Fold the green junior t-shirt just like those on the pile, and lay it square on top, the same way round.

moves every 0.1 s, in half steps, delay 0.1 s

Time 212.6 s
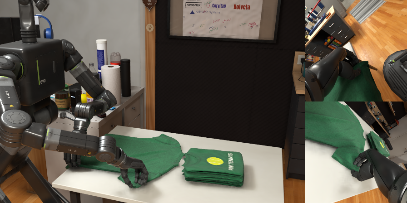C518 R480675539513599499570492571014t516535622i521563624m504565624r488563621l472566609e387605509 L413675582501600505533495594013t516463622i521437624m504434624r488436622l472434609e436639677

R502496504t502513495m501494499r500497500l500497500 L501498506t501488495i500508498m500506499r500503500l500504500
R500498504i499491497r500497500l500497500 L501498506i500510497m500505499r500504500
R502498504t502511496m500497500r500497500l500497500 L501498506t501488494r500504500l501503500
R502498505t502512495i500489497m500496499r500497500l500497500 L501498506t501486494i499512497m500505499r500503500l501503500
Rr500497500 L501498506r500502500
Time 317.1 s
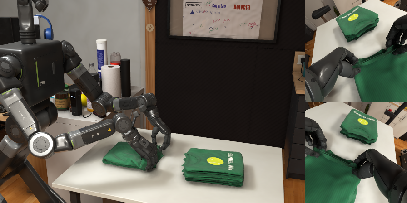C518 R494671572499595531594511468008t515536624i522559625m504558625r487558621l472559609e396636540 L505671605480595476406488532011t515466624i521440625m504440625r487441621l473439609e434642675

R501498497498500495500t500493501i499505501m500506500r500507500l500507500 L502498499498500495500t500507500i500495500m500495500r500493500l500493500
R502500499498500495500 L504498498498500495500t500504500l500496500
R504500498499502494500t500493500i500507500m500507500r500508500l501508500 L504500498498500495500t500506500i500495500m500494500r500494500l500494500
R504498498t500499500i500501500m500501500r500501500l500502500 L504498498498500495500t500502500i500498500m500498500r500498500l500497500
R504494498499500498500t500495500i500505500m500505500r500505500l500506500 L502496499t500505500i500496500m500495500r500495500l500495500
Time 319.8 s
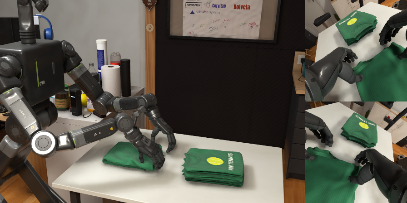C518 R496671572500597524596507473058t515510625i521583626m504583625r487583622l472585609e399635541 L507671603485597482408493538058t514489624i521417625m504417625r487416621l472414610e436640673

R498506501498498501500 L497506499e506494508
R497506499 L497506499e507496510
R498506501 L498506501
R498506501 L498506501
R497504499 L498504501
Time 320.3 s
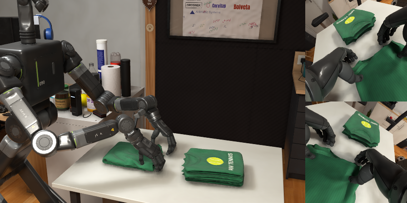C518 R496673572499597523596507474058t515510625i521583626m504583625r487583622l472585609e399635541 L507673603485597483408493539058t514490624i521417625m504417625r487416621l472414610e436640675

R497504499 Lt501500500
hold
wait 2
R498498501500500500500 Lt500500501
R497500499t499501500 L497500499499500498500
R496502500498500496500t499501499 L497504499498500495500
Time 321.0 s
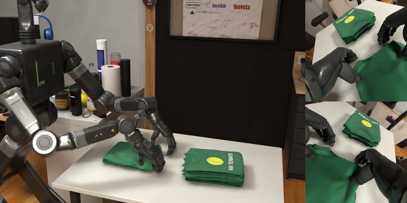C518 R496674572499597523596507474058t515510625i521583626m504583625r487583622l472585609e399635541 L507674603485597483408493539058t515490625i521417625m504417625r487416621l472414610e436640675

R496504500 L496504502499500494500
L496504502
Rt500503501i500499500m500499500r500496500l501496500 L496504500499500498500t500501499i500501500r500502500l500503500
R496502502t500508501i500497500m500498500r500494500l500494500 L496504500t500496499i499503500m500502500r500506500l500507500
R494502501t500513499i500494499m500496499 L495504502t500499500r500502500l500500499
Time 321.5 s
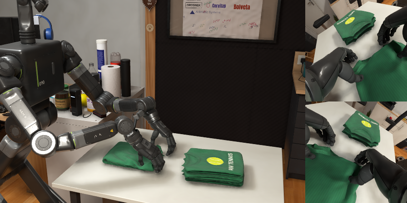C518 R496674572500598522596506474057t516511624i521582626m504583625r487581622l473583609e398636541 L507674603488598482408496539058t515490624i521417625m504417625r487417621l472416610e435641675

R492504501t501520497i500491499m500495499 L493504503t500498500i500501500m500501500r500503500l500501500
Rt500519497i500490499m500494499r500497500l500497500 L493504503t501489500i500505500m500502500r500504500l500503500
R495502502500500500500t500514497i500492499m500493499r500495500l501495500 L493504503501500502500t500498500i500502500m500502500r500502500l500503500
R494502501t499507499m500494500r500493500l501494500 L495504502t500496500i500504500m500505500r500502500l500503500
R494502501t499501501i500498500r500493500l500494500 L495504502i500501500m500501500r500503500l500503500
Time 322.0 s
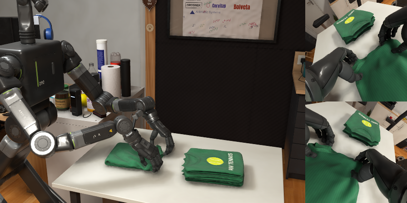C518 R495674572500597522596506474024t517532621i521569624m504573624r487573622l473575609e397636541 L506674604487597482408495539048t515484624i521422625m504421625r487423621l472421609e435641676

R496502500501500502500t499498501r500496500 Lt501486498i500508499m500503499r500504500l500504500
R494502501t499494502i500502501m500500501r500501500l500500501 L493504503t502474495i500513498m500506499r500504500
Rt498491502m500500501l500502500 Lt502469492i500516497m500509498r500503500l500503500
R492502501501500502500t498490502i500502501r500503500l500503500 L495502502i500513498m500509499r500505500l500505500
Rt499496501r500498500l500498500 L495502502501500502500t500490497i500509499m500508499r500507500l500507500
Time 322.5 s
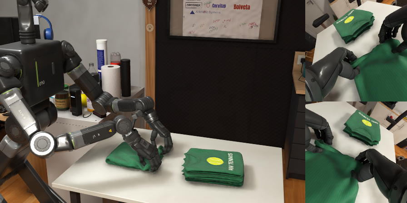C518 R494674572499597523596507474029t516527623i521571625m504572625r487572622l472573609e397636541 L505674604487597482408495539006t517456618i521438623m504430624r487428621l472427609e434642677

R493502503501500502500t499502500i500498500m500499500r500495500l500495500 L493502505t500501501i500504500m500505500r500508500l501507500
R493502503t500509499i500495499m500498499 L493502505t499504503i500503500r500507500l501506500
R493502503501500502500t500514497i500491498m500496499 L493502503501500502500t499506503i500501500m500501501r500505500l500505500
R494502501t500513497m500496499r500498500l500498500 L493500503t499507503r500503500l500504500
R496502500t500508498m500496499r500497500l500498500 Lt499507503i500499501r500502500
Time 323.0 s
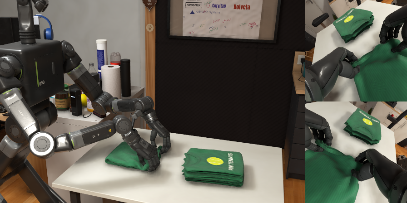C518 R493674573497597523596509474014t517538622i521564624m504569624r487567622l472568609e397637541 L504674605486597482408494539008t516460621i521439624m504435624r487438621l472437609e434642677

Rt499501500i500499500m500498500l500497500 Lt499506502r500502500l500502500
Rt499497501r500497500 L498502501t499505502
Rt499495502i500501501l500498500 Lr500502500l500502500
Rt499495502i500501501 Lt499505501
Rt499495502l500499500
Rr500498500l500499500 Lm500500501
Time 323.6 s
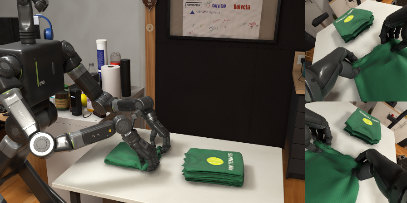C518 R493674573497597523596509474015t516536623i521565625m504567624r487563622l472565609e397637540 L504674605486597482408494539013t516465623i521438625m504435624r487441621l472440609e434642677

Rl500498500 Lt499504501
R496502502t499496501m500499501l500499500 L496502502i500499500l500499500
R495502502t499495501r500502500l500501500 Lt499505501i500498500r500497500l500497500
Rt499496501i500498500m500496500 L495502502t499503501i500499500m500501500r500498500l500498500
R495502502t499501500m500500499r501499500l501499500 Lt500499500i500502499m500502499r500501500l500501500
R495502502t500510497i500494498m500498499 L493502503t501491498i500507499m500504499
R492502501t501520493i499490497m500496499r500497500 Lt501482494i499511497m500505498
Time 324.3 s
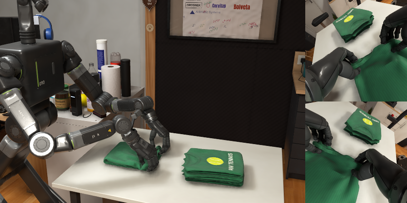C518 R492674573497597523596509474014t516535623i521563625m504565625r488562622l472564609e396637541 L504674605486597482408494539012t516465623i521438624m504436625r487441621l472439609e433642677

R494502501t502525489i499487495m501493498l500499500 L495502502t502477490i499513495m500507497
R496502500t502521490i499489496 Lt502480491i499512496m500507498r500501500l500502500
Rt502519491i500487496m500495498r500499500l500498500 L496500502t502481491r500502500
R495500502r500498500 L495500502i500513495l500502500
Rt502519491m500495498 Lt502480491i500515495m501506498r500503500l500502500
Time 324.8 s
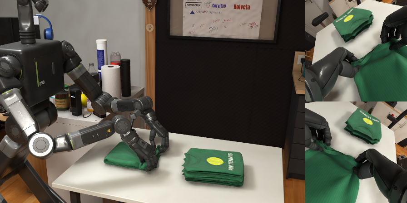C518 R491674573497597523596509474002t516544621i521561625m504562624r487560622l473561609e396637540 L503675605486597482408494539000t516457621i520442625m504441624r487443621l472441609e433642678

Rt502520490i499485494m500494498r500498500l500499500 Ll500502500
Rl500499500 Lt502480490m501507497l500502500
Rl500499500 Lt502479490i498516494r500502500l500502500
Ri498485495m501494498
Rl500499500 Li499517493m500507497
Rr500499500 Lt502478489m500508497
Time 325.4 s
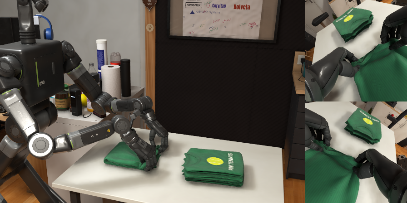C518 R491674573497597523596509474002t516544621i521561625m504561624r487558622l473559609e396637540 L502675605486597482408494539000t517456622i521442625m505442624r487447621l472445609e433642678

Rt503521490i500484494m500493498 Ll500501500
Li497517493
Rr500499499l500499500 Lm500508497r500501500
Rt502522489r500498499
Rm501493497
Ri498483494r500499500 Li500518493
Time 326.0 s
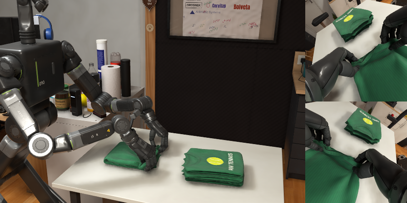C518 R491674573497597523596509474001t517544622i522560625m504561625r487556621l472558609e396637540 L502675605486597482408494539000t516456622i520442625m504442624r487448621l472446609e433642678

R496494502 L498494501
R496486502 L498486501500498500500
R497478499501502497500m500492497r500499500l500499500 L497478499
R497474499 L497474499t502477489l500501500
R497474499501502497500 L497472499497500499500
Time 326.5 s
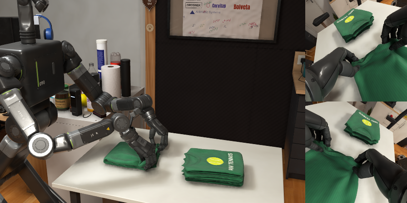C518 R491671573498597524596508474001t516544622i521560625m504560625r487555622l472557609e395637540 L502671605486597482408494539000t517456622i523442626m504444624r487448621l472446609e433642678

R498474501500500496500 L498474501497498499500
R498474501500500496500 L498476501m501507497r500501500
R498476501501500497500e502492490 L500474500
R498476501502502499500 L498476501498500501500i497518493
R498478501501502497500 L498480501
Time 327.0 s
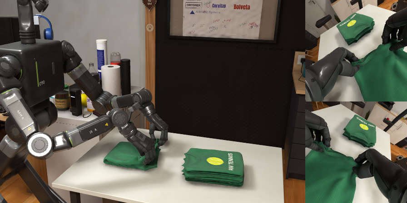C518 R491665573501597524596506473001t516544622i521560626m504560625r487555622l472557609e396636538 L502665605486597480408494538000t517456622i523442626m505444624r487449621l472446609e434641678

L498488501
Rt503523489 Li497519492
Lt502477488m500507497
Ri499482493r500499500
Rl500499500
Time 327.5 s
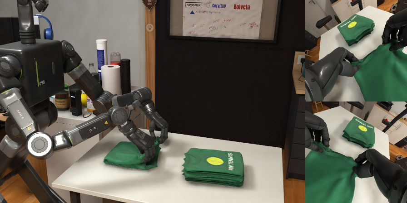C518 R491664573502597524596505472001t517545622i522561626m504560625r487555622l472556609e396636538 L502664605486597480408494538000t516456622i520442626m504444624r487449621l472446609e435641678

Rm500492497 Lm500507497
hold
R498500501t502523488 L498498501498498501500l501501500
R500506500499500503500 L498498501496498502500
R500512500500500504500 L498500501495500502500
R500514500500500504500 L498502501495500502500
R500514500500502504500 L498502501495500504500
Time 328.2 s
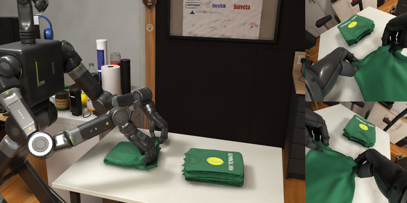C518 R491666573500597524596507472000t516545622i522561626m503559625r487554622l472556609e396636538 L502664605485596477407494537000t516456622i520442626m504444624r487449621l473447609e434641678

R501514502497502503500 L498500501495500504500
R500514500497502503500 L498500501495500504500
R500514500499500503500 L496502502493498505500
R502510499499502503500t502521490i498483494 L496502502493498505500
R502504499498502501500t500510496i499488496m501495498r500501500l500502500 L496502502495500502500
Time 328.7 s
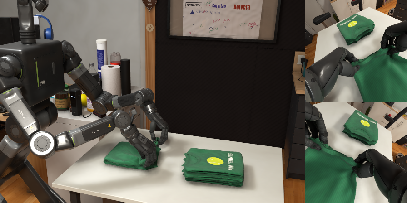C518 R492670573497597523595510471000t516545622i521561626m503559625r487554622l472556609e397636540 L502665605480594472407492537000t516456622i520442626m504444624r487449621l473447609e433642679

R504500498496502500500t499495501i499496499m501499500r500505500l500505500 L498502501495500502500
R504500498495502498500t499490502i500499500m500501501r500506500l500506500 L498502501495500504500
R504498498497504497500t499487502i500502500m500504501r500507500l500507500
R504498498497504497500t499489501i500503500m500504500 L497498499498500501500
R504498498495502498500t500494500i500504499m500504499r500504500l500504500
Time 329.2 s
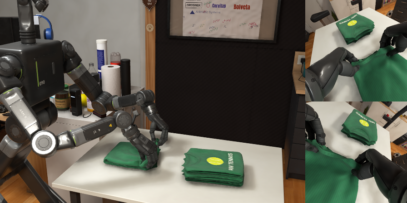C518 R493671573498598520594508468014t515533625i521561626m504561626r487562622l472564609e398636541 L502666605478592469408491537000t516456622i520442626m504444624r487449621l473447609e433642679

R504498498495502498500i500504500m500503500r500503500l500503500
R504498498497504497500t500498500i500504500m500504500r500504500l500504500
R504498498497504497500t500497500i500504500m500504500r500504500l500504500
R502500499497502497500t500495500i500505500m500505500r500505500l500505500
R503498497495502498500
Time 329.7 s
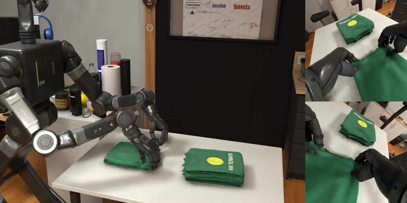C518 R495671572501599516594504465027t515526624i521568625m504568625r487568622l472570609e399636542 L502666605478592468408491537000t516456622i520442626m504444624r487449621l473447609e433642679

R503496497496504500500t500496500i500504500m500504500r500504500l500504500
R502490499496504500500t500496500i500504500m500504500r500504500l500504500
R502488499495504502500t500495500i500504500m500504500r500504500l500504500
R502486499495504502500t500495500i500504500m500504500r500504500l500504500
R499488498495504502500t500496500i500504500m500504500r500504500l500504500
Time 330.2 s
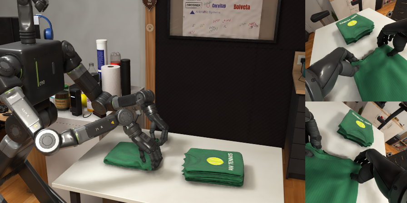C518 R496669572501599511592504462040t515519624i521574625m504574625r487575622l472577609e401634544 L502666605478592468408491537000t516456622i520442626m504444624r487449621l473447609e433642679

R497490499495504502500t500495500i500504500m500504500r500505500l500505500
R497492499496504502500i500504500m500504500
Rt501495500i500505500m500505500r500505500l501504500
R497498499498500501500l501503500
Rt500495500i500505500m500505500r500505500l500505500
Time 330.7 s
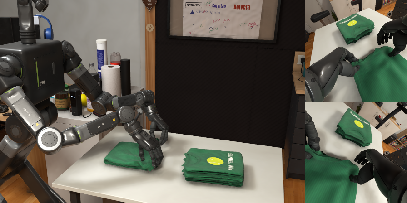C518 R496668571500600509591504460053t515513624i521581625m504581625r487581622l472583609e402634544 L502666605478592468408491537000t516456622i520442626m504444624r487449621l473447609e433642679

Ri500503500m500503500l500503500
Rl500502500
Rt500499500
hold
Rt500497500i500503500m500503500r501503500l500502500
R496498500
R494496501t500495500i500505500m500505500r500504500l501501500
R492498501r500503500l500503499
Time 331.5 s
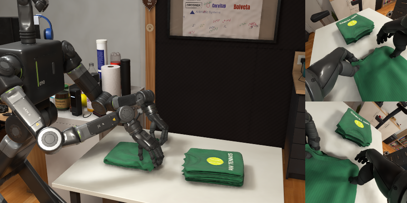C518 R495668571499600508592504460064t515507624i521586625m504586625r488587622l472589609e402634544 L502666605478592468408491537000t516456622i520442626m504444624r487449621l473447609e433642679

R492498501t500496500i500504500m500504500r500504500l500505498
R491498500t500496500i500504500m500504500r500504500
R492498501t500495500i500505500m500505500r500505500l500504498
R492498501t500495500i500504500m500504500r500504500l500503499
R492498501r500503500l500501500
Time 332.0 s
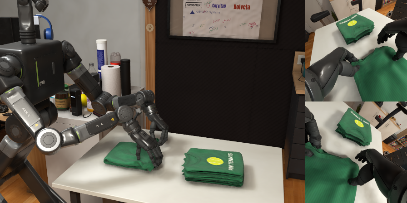C518 R494668572499600508591504460077t515501624i521593626m504593625r488594622l472594607e401634544 L502666605478592468408491537000t516456622i520442626m504444624r487449621l473447609e433642679

Rl500501500
hold
hold
R500504500t500501500
R501508502501502502500t501500500r500499500
R499512503t500505501i500498500m500499500
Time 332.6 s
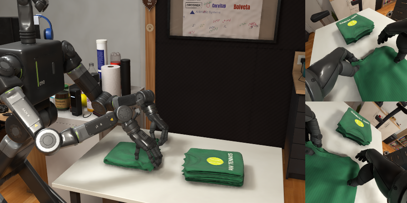C518 R493668572499600508591504460083t515498624i521595626m504595625r488596622l472596606e401635544 L502666605478592468408491537000t516456622i520442626m504444624r487449621l473447609e433642679

R499510503502500504500t500501500i500499500l500499500
R499512503t500504500i500499500r500494500l500495502
R501510502501500502500t500507501i500497501m500498500
R501508502501500502500t500499500i499500500m501500500r500501500l500501500
R498506501i500501500l500503499
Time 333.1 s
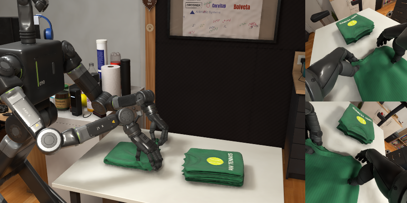C518 R493672572497600509591507459076t515503625i521593626m504594625r488591622l472593608e401635545 L502666605478592468408491537000t516456622i520442626m504444624r487449621l473447609e433642679

R498506501m500501500
R497506499
R497506499
R497506499
Rt500499500
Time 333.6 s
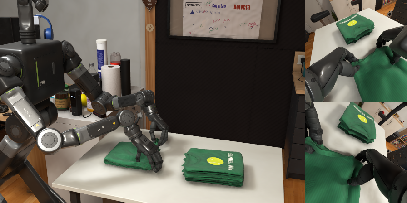C518 R494674573496599509591507459079t515500625i521594626m504594625r488595622l472595607e401635546 L502666605478592468408491537000t516456622i520442626m504444624r487449621l473447609e433642679

Rt500498499
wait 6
Rt500503501i500498500m500498500r500498500l500499501
R495498502t500507501i499500500m500499500r500495500l500496502
R493498503t500514501i500496500m500497500
Rt501521500i500492501m500495500
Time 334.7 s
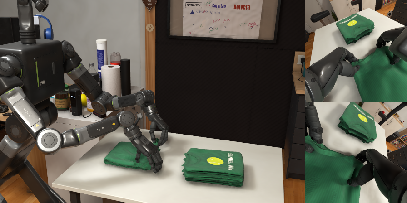C518 R493674573496599509591508459076t515502625i521593626m504593625r488591622l472593608e401636546 L502666605478592468408491537000t516456622i520442626m504444624r487449621l473447609e433642679

R494500501501500502500t502527498i500487501m500492500r500498500l500499500
R494500501t500496499i500502499m500498500r500498500l500498500
R494500501t499489500i500503499m500498500r500497500
R494500501501500502500t499488500i500499499m500497500r500495500l499500500
R492500501t500499500i500501500m500499500r500498500l499503499
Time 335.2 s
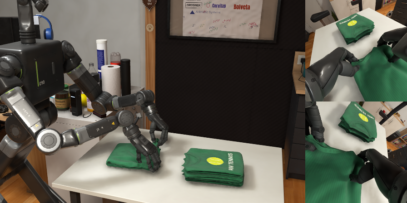C518 R492674573495599510591509459060t515513624i521588626m504588625r488588622l473585610e400636546 L502666605478592468408491537000t516456622i520442626m504444624r487449621l473447609e433642679

R493498503t500508500i500499500r500497500l499501499
R495498502501500502500t501516499i500496500m500498500l500500499
R495498502t501523496i500490500m500495499l500501499
R495498502503500501500t502528493i500486499m500491499r500497500l499500498
R494500501t501520495i500488499m500490499r500493500l499497498
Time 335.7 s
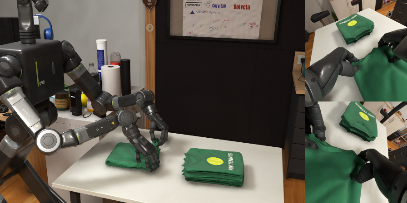C518 R491674574493599510591511460044t516524624i521582626m504584625r488584622l474582611e400636546 L502666605478592468408491537000t516456622i520442626m504444624r487449621l473447609e433642679

R494500501501500502500t500507499m500492500r500491500l499494498
R494498501t499498502m500494500r500491500l500493499
R496498502501500502500t499496502i500499500r500493500l500494500
Rt499495502r500495500l500495500
Rt499495502i500501500r500496500
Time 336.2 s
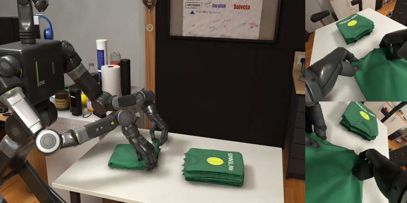C518 R490674574492599511591512460019t516538621i521571625m504573625r488572622l473574609e400636546 L502666605478592468408491537000t516456622i520442626m504444624r487449621l473447609e433642679

Rl500498500
Rt500496501i500501500
Rt500496501i500501500m500500501
Ri500501500
Rt500497501i500501500
hold
Rt500497501
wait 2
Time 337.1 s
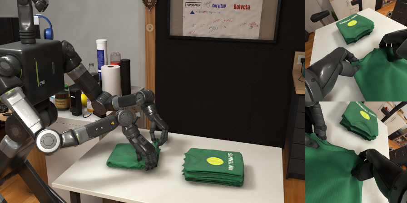C518 R490674574491599512591513460028t516530624i521574625m504572625r488568622l472570609e400636546 L502666605478592468408491537000t516456622i520442626m504444624r487449621l473447609e433642679

hold
hold
hold
Ri500501500
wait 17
Rt499495500m500501500r500502500l500502500
Rt499491500m500502500r500505500l500505500
Rt500490500r500506500l500506500
R496498500t500492501
Rt500494500
Rt500495500
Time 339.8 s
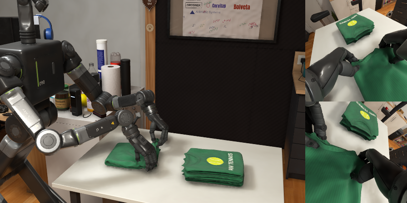C518 R490674574491599512591513460039t515520624i521574625m504574625r488575622l472576609e400636546 L502666605478592468408491537000t516456622i520442626m504444624r487449621l473447609e433642679

Rt500499500m500499500r500498500l500499500
Rt500502500r500495500l500495500
Rt500510499i500496500m500498499r500495500
Rt501517497i500493499m500496499
Rt502521495i500490498m500494498r500498500l500498500
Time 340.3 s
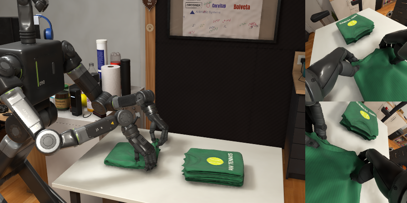C518 R489674574491599512591513460037t515521624i521573625m504573625r488571622l472573609e400636546 L502666605478592468408491537000t516456622i520442626m504444624r487449621l473447609e433642679

Rt502521494i500489498m500493499r500497500l500497500
Ri500491498m500493499r500496500l500496500
R498498501t501512496i499492498m500494499r500496500l500496500
Rt501511496i499492498m500494499r500496500l500495500
R496498500t501514495i499491498m500494499r500496500
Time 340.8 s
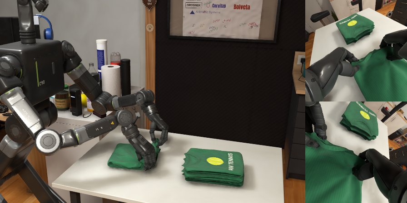C518 R490674575491599512591513460009t516540620i521563623m504565624r488565622l472567609e400636546 L502666605478592468408491537000t516456622i520442626m504444624r487449621l473447609e433642679

Rt502515495i500490498m500494499l500497500
Rt502517493i500488497m500493498r500497500l500498500
Rt502518492i500487496m500492498r500497500l500497500
R496500500t502519491i499486495r500497500
Rm501492497l500498500
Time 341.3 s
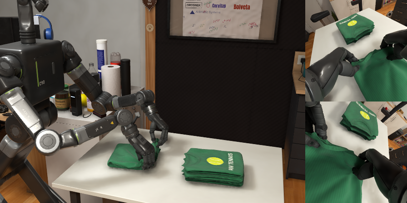C518 R489674575492599512591512460006t516541621i521562624m504562624r488560622l472562609e400636546 L502666605478592468408491537000t516456622i520442626m504444624r487449621l473447609e433642679

Rt502520491i499486495m501492497r500498500l501498500
hold
Ri500485495m500492497
Rl500499500
Rr500499500
Rt503521490m500491497
hold
Ri499485495m501491497
Rr500499499
Ri499484495l500499500
Rt503522490r500499500
Rr500499500
R496498500i500484494m500491496l500499500
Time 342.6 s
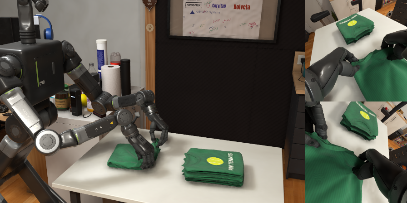C518 R489674575492599512591512460005t516541622i520561625m504561625r488556622l473558609e399636546 L502666605478592468408491537000t516456622i520442626m504444624r487449621l473447609e433642679

R496496500503498497500t503523489m500490496r500499500 L497492499
R496492500505496496500 L497488499
R497488499507494495500r500499500 L497486499
R497484499508494494500 L496488502501500497500
R495482498508494494500i499483494e489500481 L496488502503500497500
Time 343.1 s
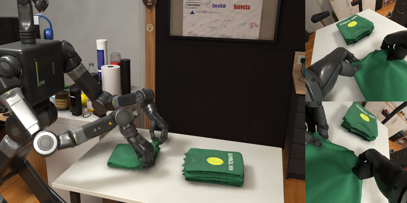C518 R489672575494599515592511463005t516541622i521561625m504560625r488555622l472557609e398637544 L502664605478592468408491537000t516456622i520442626m504444624r487449621l473447609e433642679

R495478498509494492500e489500479 L496490500505498496500
R496476500509494492500r500499500l500499500 L497490499505498496500
R496476500510494493500 L497490499503500497500
R496474500508496494500t502524489 L497490499503500497500
R495474498508498492500 L498492501503500497500
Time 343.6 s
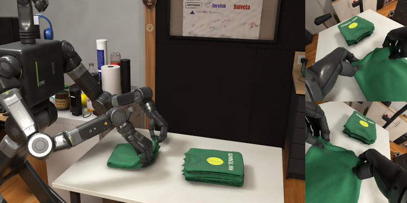C518 R488666575500597524595508469005t516541622i520561625m504560625r487555622l472556609e395638539 L501662605482594472407493536000t516456622i520442626m504444624r487449621l473447609e433642679

R494472501508498492500 L497494499503500497500
R494476501507496495500m501490496 L497496499503500497500
R497484499i500482493r500499500
R499492498502500499500 L498498501
hold
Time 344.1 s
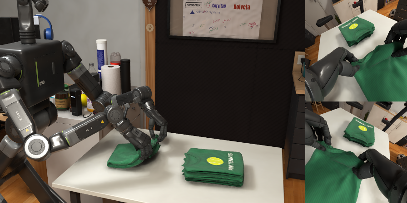C518 R487662575503596527596505471005t516541622i520561625m504560625r487554622l472556609e393638538 L501661605484595473407495536000t516456622i520442626m504444624r487449621l473447609e434642679

hold
hold
hold
R492486501499500498500 L494484501499498498500
R488472503499500494500 L488470503498498496500
R488464503499500494500 L487462506499500494500
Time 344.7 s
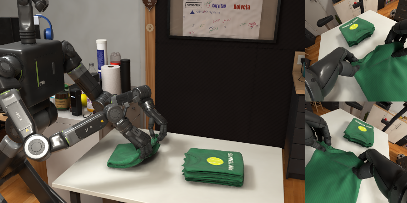C518 R487660575504596528596504471005t516541622i520561625m504560625r487554622l472556609e393638538 L501660605485595473407495536000t516456622i520442626m504444624r487449621l473447609e433642679

R488464503499502494500 L487460506499500494500
R490464502499502494500 L488460503499500494500
R490464502498500495500 L490460502498498495500
R492462501498500495500 L490458502498498495500
R493460503499500494500 L490456502498500495500
